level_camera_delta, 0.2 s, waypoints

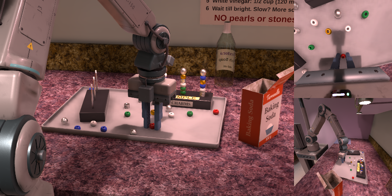R 8 476 969, 0 100 0, 91 0 -42, 19. Base. Camera 494, 0 39 92, 100 1 0

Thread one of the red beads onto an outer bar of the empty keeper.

R500500500500500500493 B500500500
